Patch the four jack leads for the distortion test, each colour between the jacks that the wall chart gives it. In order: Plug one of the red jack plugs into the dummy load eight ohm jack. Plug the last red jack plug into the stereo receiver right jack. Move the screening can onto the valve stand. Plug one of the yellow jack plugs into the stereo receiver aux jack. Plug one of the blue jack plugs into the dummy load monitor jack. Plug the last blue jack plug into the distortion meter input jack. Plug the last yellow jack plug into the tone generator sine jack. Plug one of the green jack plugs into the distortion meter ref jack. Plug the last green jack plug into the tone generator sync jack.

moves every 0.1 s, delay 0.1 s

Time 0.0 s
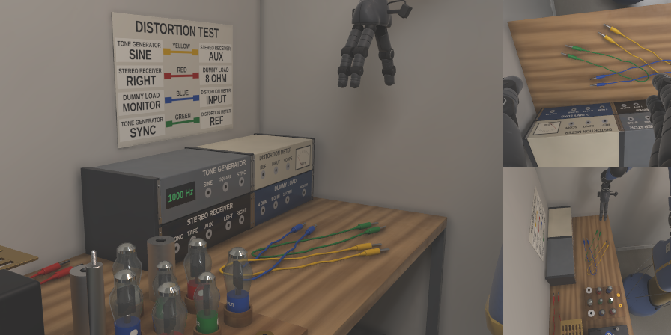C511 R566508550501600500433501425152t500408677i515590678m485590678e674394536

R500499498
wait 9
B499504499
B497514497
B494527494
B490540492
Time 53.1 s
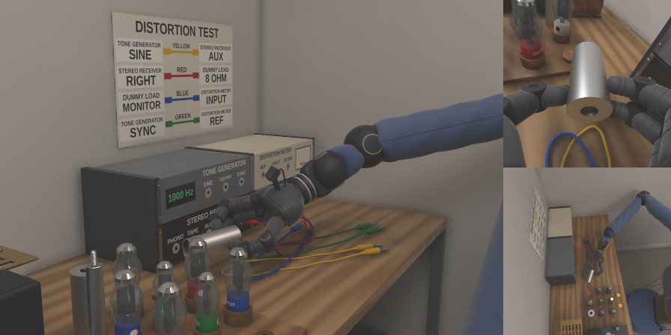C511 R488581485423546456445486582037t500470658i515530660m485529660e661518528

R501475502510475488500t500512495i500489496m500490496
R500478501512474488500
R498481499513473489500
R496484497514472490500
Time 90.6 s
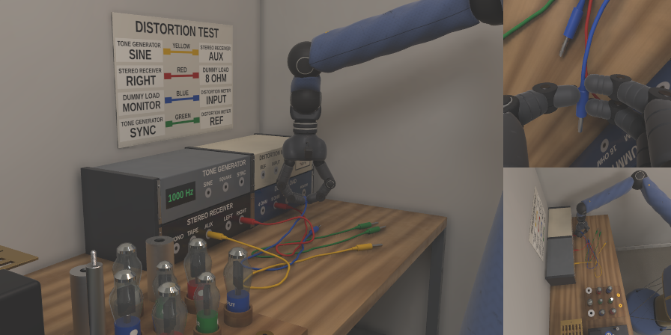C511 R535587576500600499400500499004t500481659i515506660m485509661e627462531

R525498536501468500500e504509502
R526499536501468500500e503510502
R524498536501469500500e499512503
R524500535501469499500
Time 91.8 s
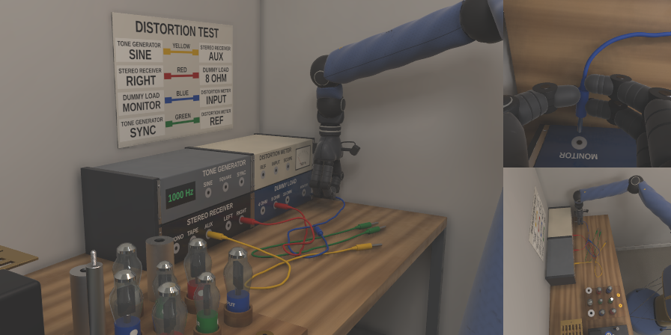C511 R556594611500600499446500416004t500481659i515507660m485509661e625471533

hold
hold
hold
R496498502501498500500
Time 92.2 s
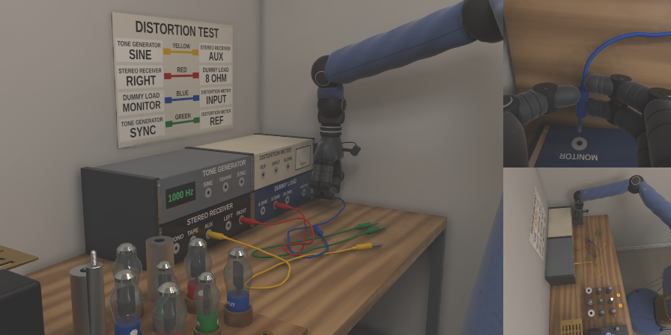C511 R556594611500600500446500416004t500481659i515507660m485509661e626471533

R493498505501496501500e487511502
R492498504e488513502
R494499502500499500500e487514502
R495498501
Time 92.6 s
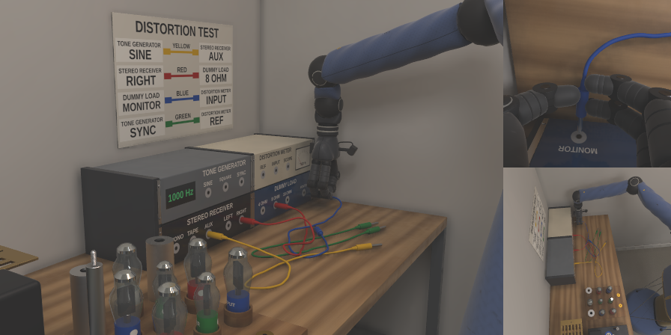C511 R554594613499600500449500414004t500481659i515507660m485509661e623473533

R496498501
R496497501
R495498501
R496498501
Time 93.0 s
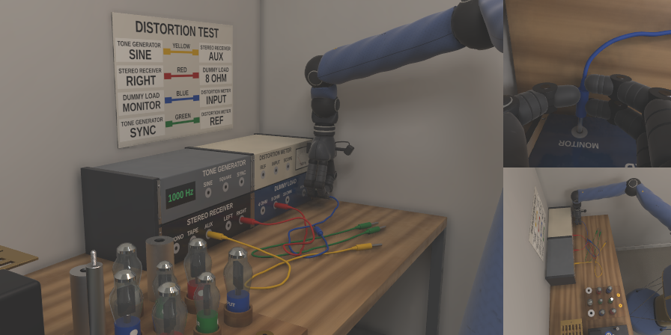C511 R551594615500600500449500414004t500481659i515507660m485509661e620475534

R497498500
hold
hold
hold
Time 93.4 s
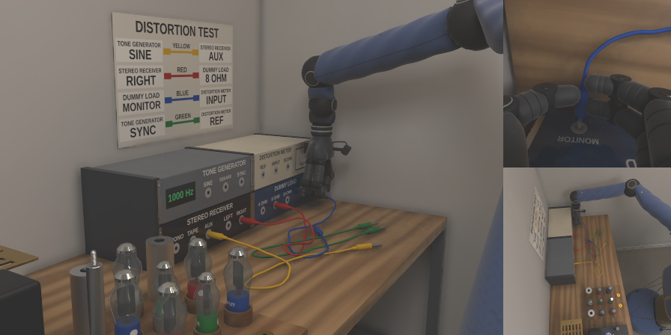C511 R550594615500600500449500414004t500481659i515506660m485508661e618475534

hold
R500498499
R500497499t500506497i500495498m500494497
R497496501500499500500t500507497
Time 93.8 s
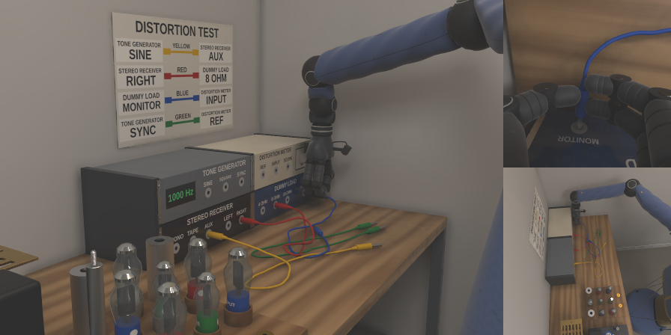C511 R550594615500600500449500414004t500481659i515506660m485508661e618475534

R494495502i500494497
R491496503500499500500t500508496m500493496
R490497504i500493496
R490498504501500501500
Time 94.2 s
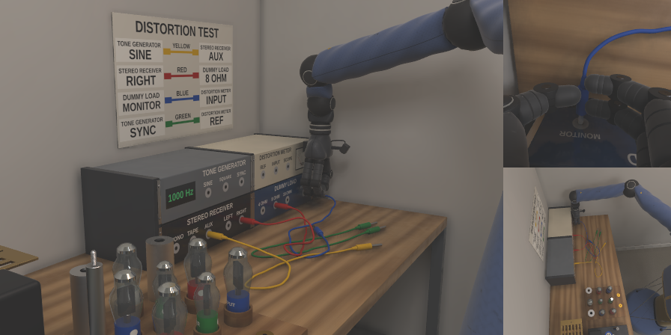C511 R549593616500600500450500413003t500482659i515506661m485508661e615475533

R490498504502500502500t500509495m500492496
R487497506502499503500
R484498508t500510495i500491495m500491495
R488498505
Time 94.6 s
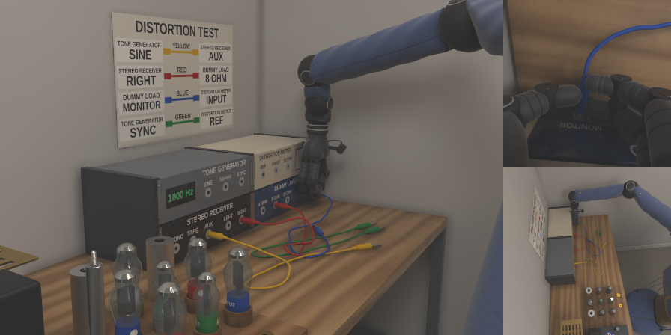C511 R546593618498600501450500413003t500482659i515507661m485509661e613477533

Rt500510494m500490494
R496498501
R500498498t500511493i500489494m500489493
R500498498
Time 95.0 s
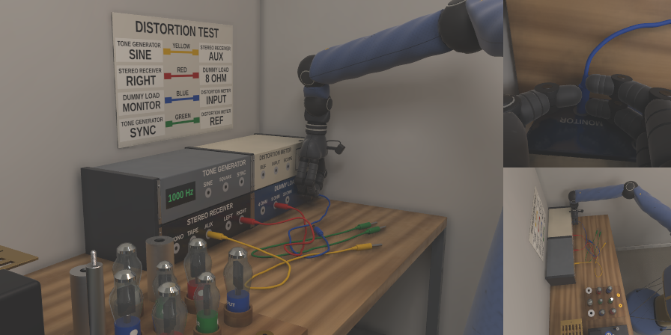C511 R545593619496600502450500413003t500482660i515508661m485509662e613477533

R499498498
R498498498500500499500t500513492i500488494m500488493
hold
R498498498t500510494i500491495m500491495
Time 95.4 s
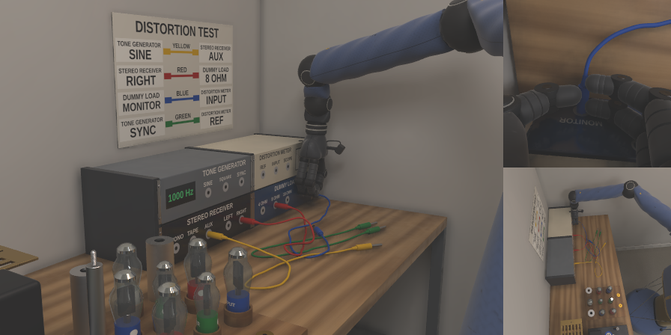C511 R545593619496600502450500413003t500482660i515507661m485509661e614476534

R498498498499499498500t500504498i500497498m500497498
R498498498t500499500i500501500m500501500
Rt500498500i500502500m500502500
R499497498t500496500i500504500m500504500
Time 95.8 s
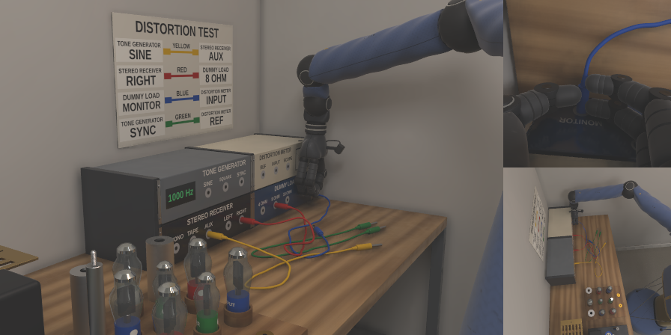C511 R545593619497600502450500413003t500482660i515507661m485509662e614476534

R501492496499500498500t500495500i500505500m500505500
R502486493499501498500t500492499i500516499m500513499
R503482484499505498500t500496499i500512499m500511499
R503481473499510498500t500500499m500507499
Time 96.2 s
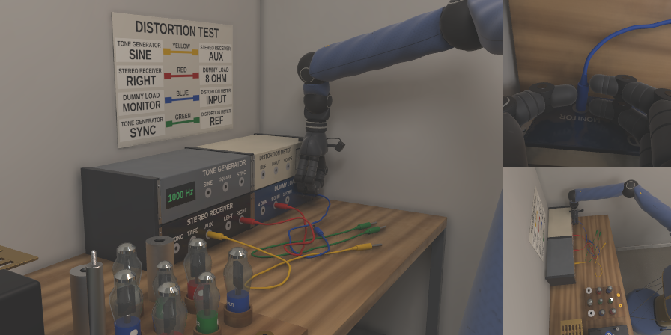C511 R545591618497600501450500413016t500476660i515514661m485515661e615475533

R500484462499515499500i500502500e522491499
R499488453499520499500
R496490447499523500500
R495493443499524500500
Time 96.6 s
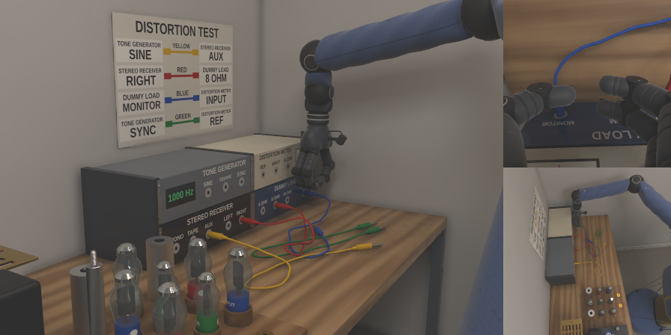C511 R545584603499600502433500426023t500476658i515522660m485522661e627470533

R495493443499525500500e517495498
R494493443498525500500e512489497
R494493444498523500500e510494498
R496494449498522500500e509499499
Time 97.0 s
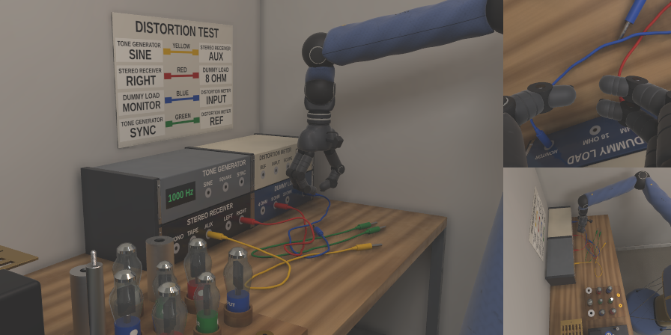C511 R543582579500600502410500456023t500476658i515522660m485522661e637467532

R497496458498518500500e504494498
R497496466498515500500e500491498
R497496475498510500500e499495499
R498497484499506500500
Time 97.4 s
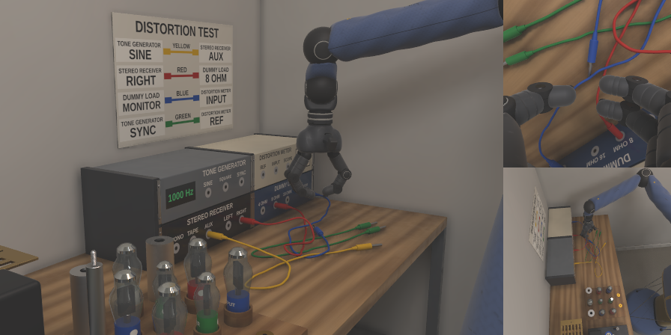C511 R541580561500600501402500482023t500476658i515522660m485522661e641464531

R499498492499503500500
hold
hold
R500511499500499500500
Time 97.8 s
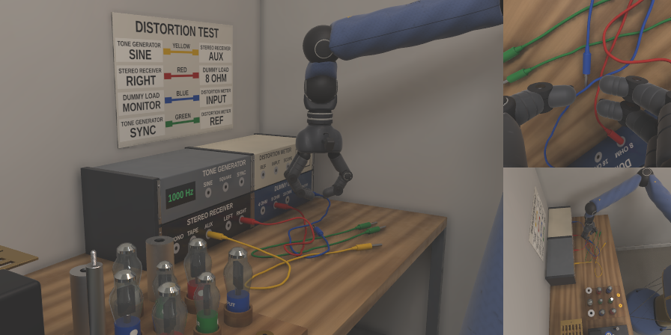C511 R541579557500600500401500488023t500476658i515522660m485522661e641463530

R500523500500497500500
R500528501
R499527500
R500522498e495512503
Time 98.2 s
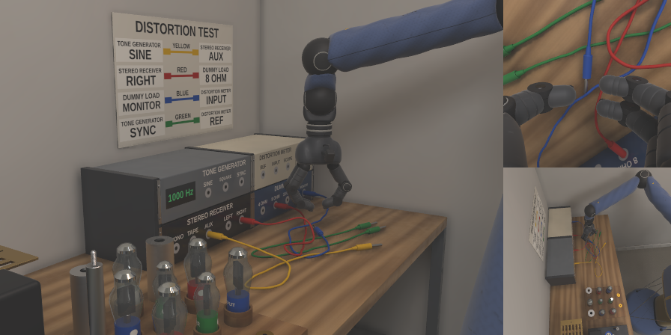C511 R541588558500600499401500486023t500476658i515522660m485522661e639467532

R501516496e498509502
R501511492e500507501
R502509488
R502506486
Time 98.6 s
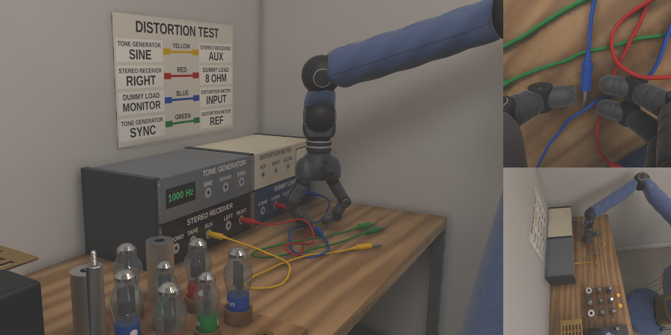C511 R541597556500600500401500485023t500476658i515522660m485522661e639471532

R502505487
R501506489
R501506492
R501505495
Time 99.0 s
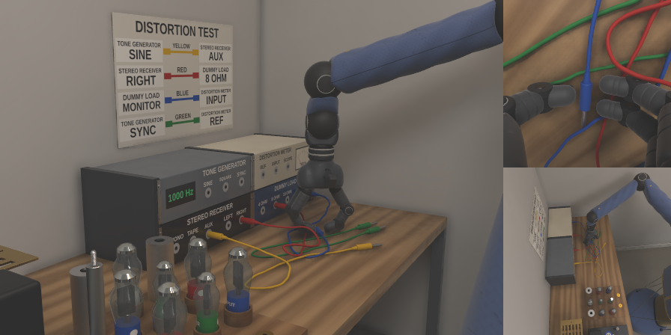C511 R541600551500600500401500486023t500476658i515522660m485522660e640472532

R500503497
R500503498
hold
hold
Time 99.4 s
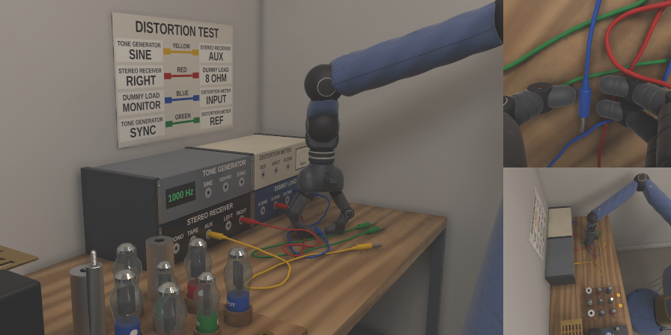C511 R542601551500600500401500486023t500476658i515522660m485522660e639473533

R500501498i500495500m500495500
hold
Ri500495500m500495500
R501501498i500495500m500495500
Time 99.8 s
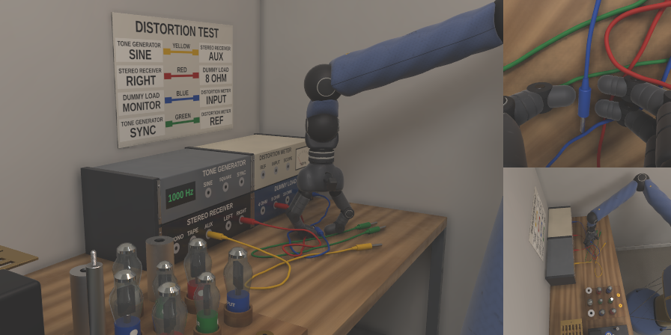C511 R541601551500600500401500486021t500476658i515519660m485519660e639473533

Ri500495500m500495500
Ri500495500m500495500
Ri500494500m500495500
Ri500494500m500495500
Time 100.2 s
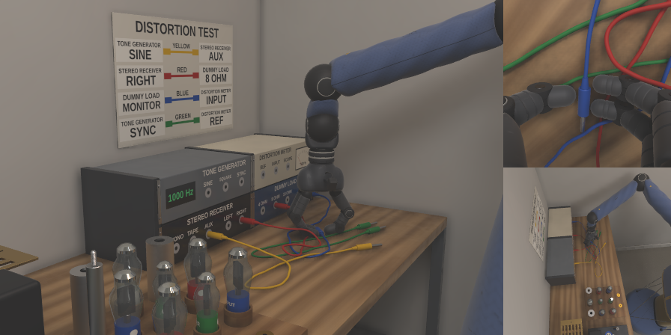C511 R541601551500600500401500485017t500476658i515515661m485515660e639473533

Ri500494500m500495500
R501500498i500494499m500495500
R501495498500499500500i500494499m500495500
R501488498500498500500i500494499m500495500
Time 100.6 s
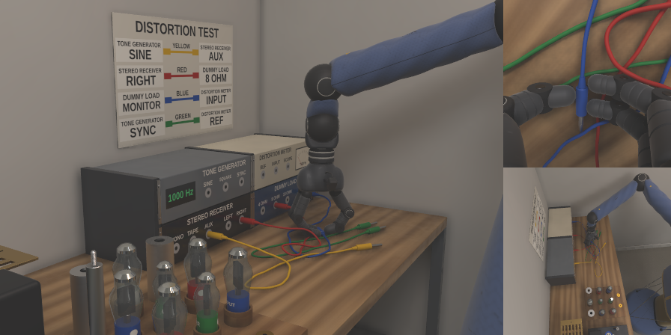C511 R541601551500600500401500485011t500476658i515509661m485510660e640473533

R500480500500497500500m500495500
R500475502500494500500t500507499i500498499m500498499e502488498
R501472505500489500500t500513495i500494496m500494496e503484497
R502470510501484500500t500518492i500490493m500490493
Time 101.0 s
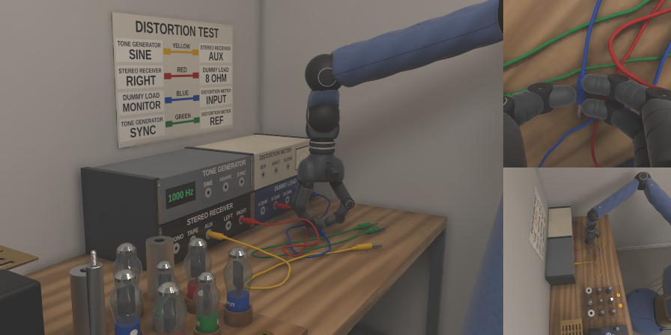C511 R542594551500600499402500480004t500477658i515504660m485504660e641470532

R503470516501477500500t500515492i500489493m500489493
R503470521500472500500t500511496i500491496m500491496
R504472524500470499500
R502474525501470499500i500496497m500496497e492484497
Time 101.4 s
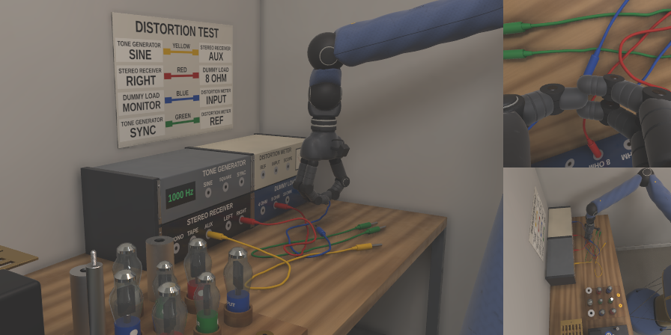C511 R543582558499600500414499449000t500489654i515499657m485499656e643463530

R498476525501471499500t500506497i500499498m500499498e488484497
R495478524500473499500t500502499i500503499m500502499e484487498
R488486522500481500500t500498501i500504501m500504501e478493500
R482493518501490500500t500495502i500505502m500505502
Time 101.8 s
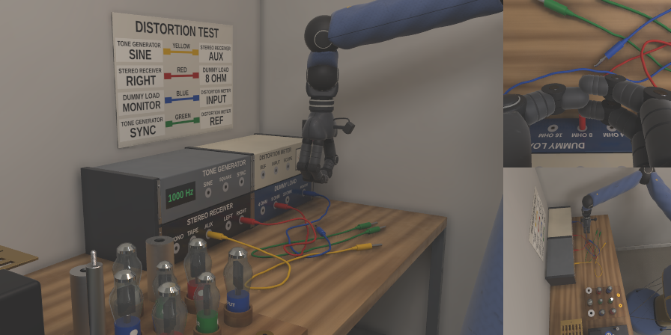C511 R542572570500600499443499418000t500490655i515501658m485501657e639456529

R483498512
R487499507
R494499503t500504498i500497498m500497498
Rt500511494i500492495m500492495
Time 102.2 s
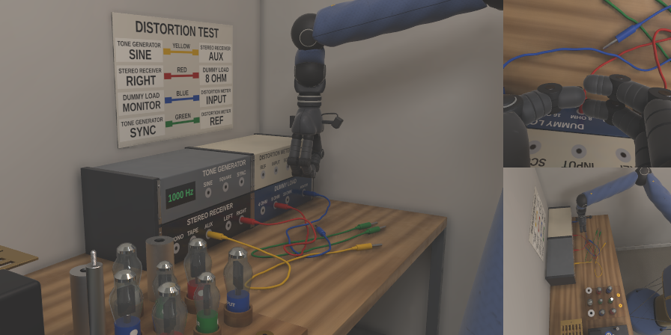C511 R536571576500600499451499413000t500486657i515505659m485505659e630455529

R500498498t500513493i500490494m500490494
Rm500492496
Rt500506497i500495497m500495497
R500500495500504500500t500500499i500501499m500501499
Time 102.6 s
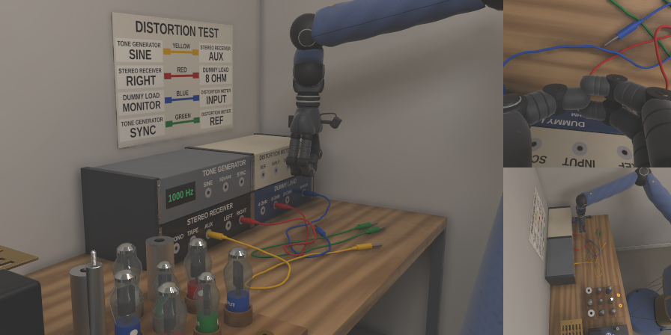C511 R536571577500600500451500413000t500492654i515502657m485502657e630455529

R502502492500509500500t500491503i500513502m500513502
R504505488500514500500t500484504i500518503m500518503
R505508484500520500500i500518503m500518503
R507511479500526500500e511512503
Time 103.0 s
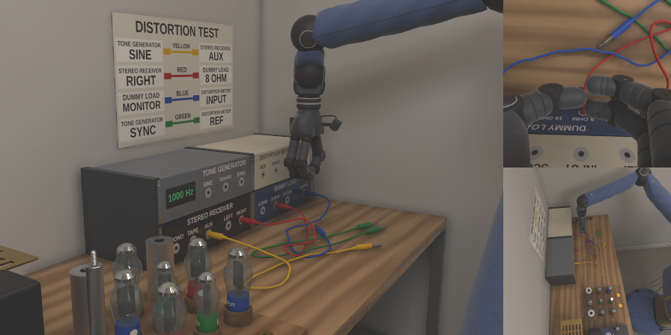C511 R536572574500600500440500420004t500484657i515511658m485511658e631457530

R508513476500530500500e513511502
R508513475500531500500
R508513476499531500500t500501500
R506510479499527500500t500501500
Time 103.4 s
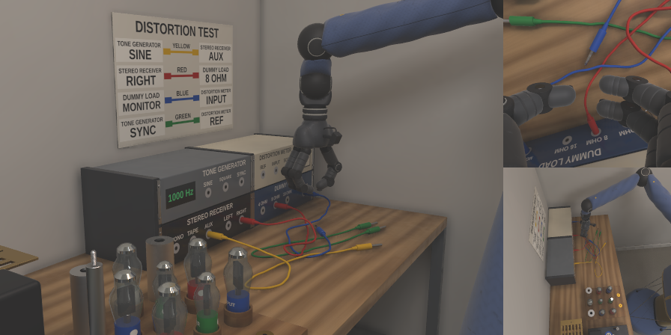C511 R539578565500600500412500452024t500476658i515522660m485522660e637461530

R506509482500522500500
R503505487500516501500
R502503491500510500500
R501501495500505500500
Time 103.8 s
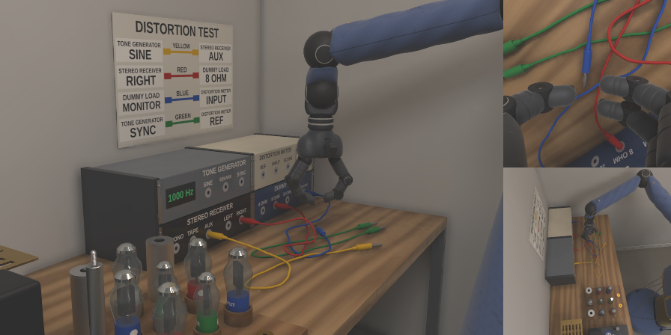C511 R541583558500600500401500484023t500476658i515523660m485523660e642466531

hold
hold
hold
R501511501499498500500e497503501
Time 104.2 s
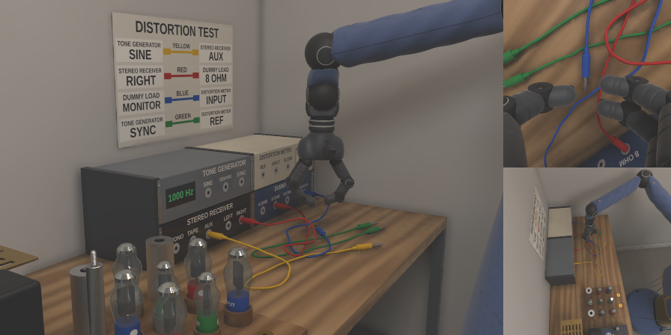C511 R542583557500600500401500489023t500477658i515523660m485523660e642467531

R501524502499496500500
R500527501
R500522497
R501516492
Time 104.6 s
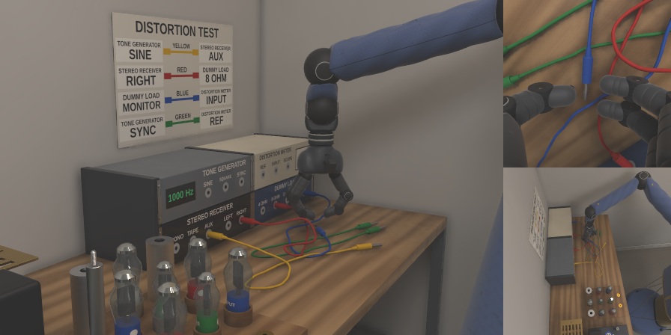C511 R542593558500600499401500485023t500477658i515523660m485523660e640469532

R502510488
R502507486
R502506487
R502505489i500499500
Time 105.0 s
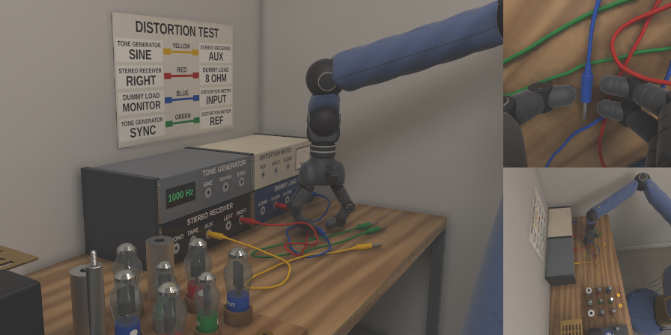C511 R543598553500600499401500485023t500477658i515523660m485523660e641473532

R501504492
R500503495
R500502497
hold
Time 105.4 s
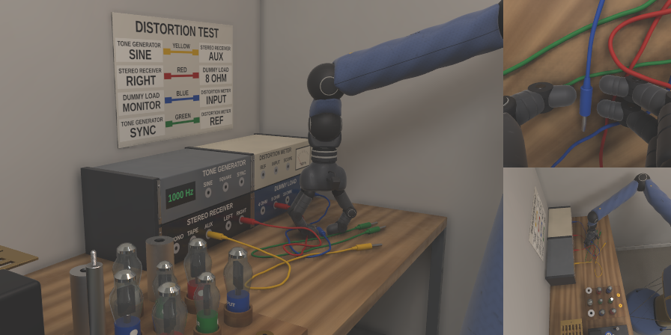C511 R543601551500600499401500485023t500477658i515522660m485523660e642474532

hold
hold
Rt500504500i500495500m500495500
hold
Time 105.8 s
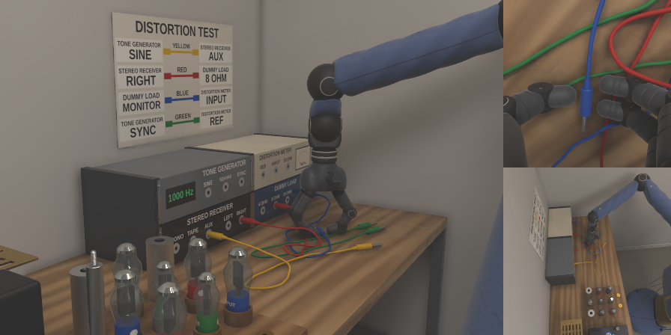C511 R543601551500600499401500485023t500477658i515522660m485522660e642474533

Ri500495500
Rt500503501i500495500m500495500
Rt500503501i500495500m500495500
Rt500500501i500495500m500495500
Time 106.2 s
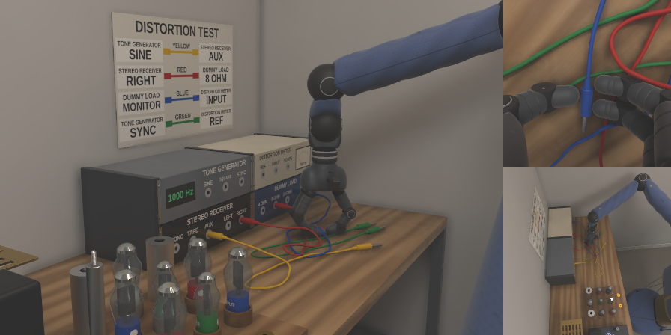C511 R543601551500600499401500485014t500480658i515516660m485517660e642474532

Rt500498500i500495500m500495500
Ri500495500m500495500
Ri500494500m500495500
Ri500494499m500495500
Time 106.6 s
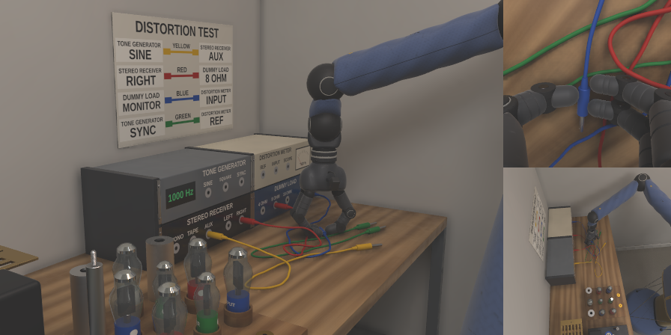C511 R543601550500600499401500485010t500479658i515512661m485511660e641474533

Ri500499499m500495500
Rt500506499i500497498m500498499
Rt500506499m500498498
hold
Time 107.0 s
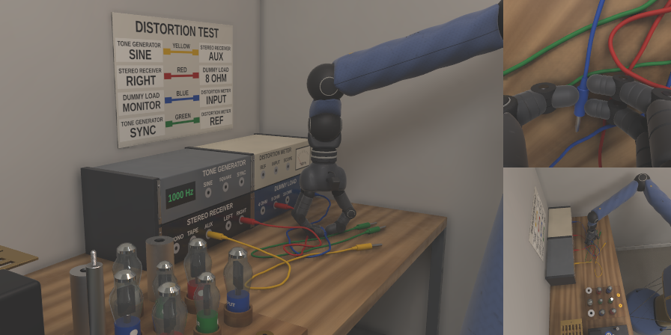C511 R543601551500600499401500485006t500480658i515509660m485508660e641474533

Ri500497499
hold
hold
R500493499500499500500
R500486499500498500500e500493499
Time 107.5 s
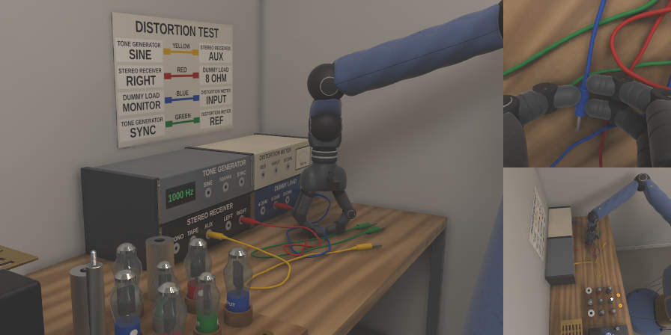C511 R543601551500600499401500485005t500481659i515508660m485509660e642474532

R500480500500496500500
R500475501501493500500t500505498i500497499m500496499
R501472505501488500500
R501469511500482500500
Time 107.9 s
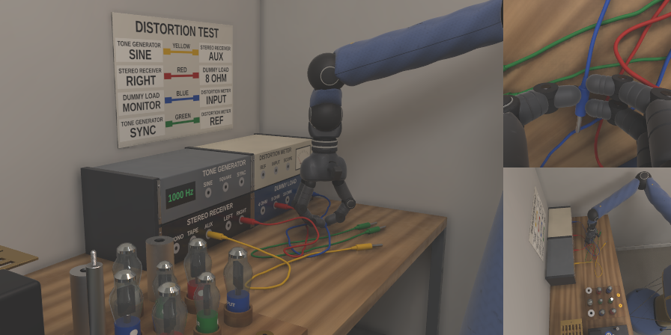C511 R543593551500600499402500479004t500482659i515508660m485509660e643470532

R501469517500476499500t500506497i500495497m500494497e498484497
R501470520500472499500e495483497
R501472522500470500500t500508496i500494497e495484497
R501475523500469500500e494485497
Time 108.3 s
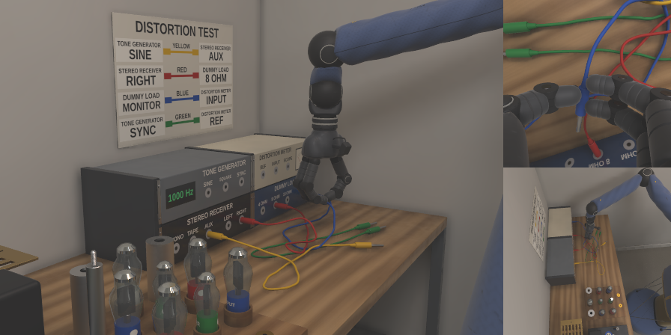C511 R544581558500600499415500447004t500482659i515508660m485509661e643463530

R498477525501470500500m500493497
R493480525501472499500
R486485522501480499500t500509495i500493496m500492496
R481492517500489500500
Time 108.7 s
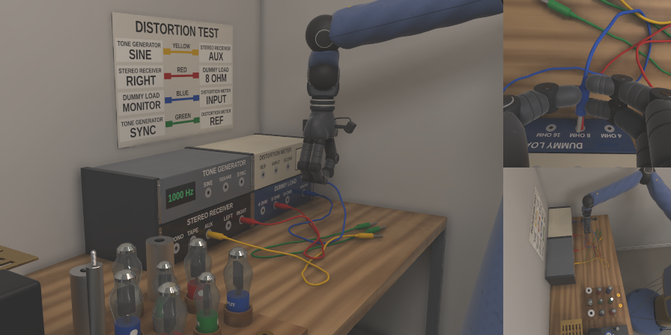C511 R543572570500600499446499416003t500482659i515508660m485508661e639457529

R483498512t500510494i500492495m500491495
R487499507501499500500
R494498503t500511494
R498498499
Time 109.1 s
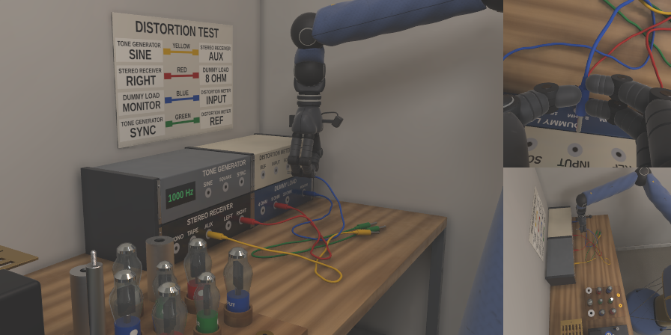C511 R536570576500600499455499411003t500482659i515508660m485508661e630456529

Rt500512493i500491495m500490494
hold
R499498499
R496498501501501500500t500513492i500490494m500489493
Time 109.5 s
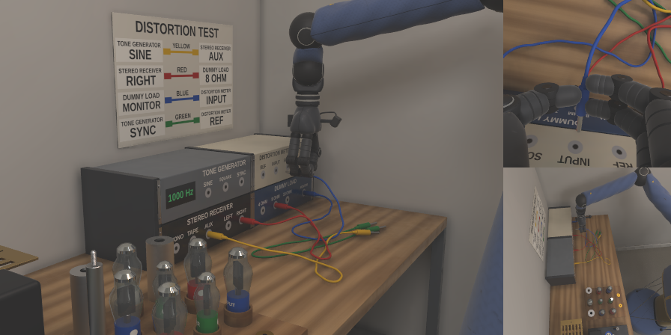C511 R535570576500600499455499411003t500482659i515508660m485508661e630456529

R492498502501502500500
R490499503t500514491i500489493m500488493e484499500
R491498504500502500500e484500500
R492498503t500515491m500487493
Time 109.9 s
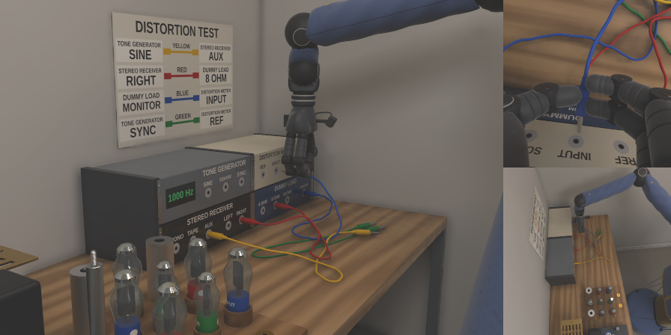C511 R532571578500600500454500411003t500482659i515507660m485508661e626455529

R494498502
R495498502501500500500t500516490i500488492m500487492
R496498501
R496498500
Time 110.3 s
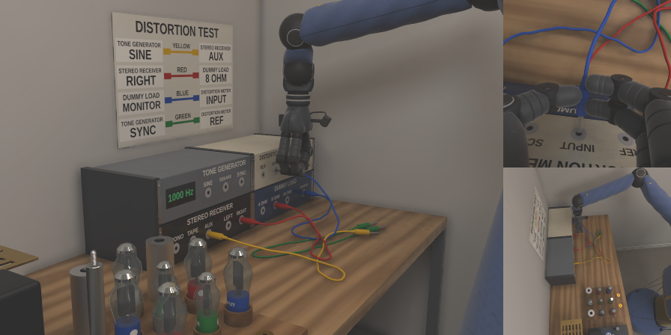C511 R530570580500600500452500412003t500482659i515507660m485508661e623455529

R496497501
R496496501
R496495500
R497496500
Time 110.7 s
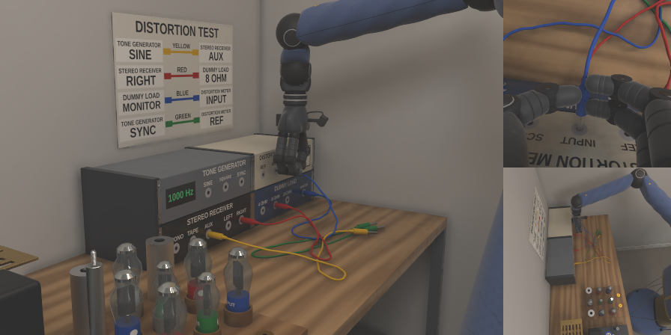C511 R528570581500600500452500412003t500482659i515507660m485508661e620455529

R498497499
hold
hold
hold
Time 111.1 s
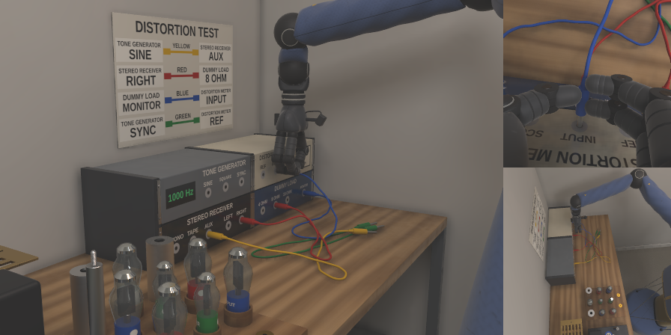C511 R527570581500600500452500412003t500482659i515507660m485508661e619455529

hold
hold
R498497499
R496497500
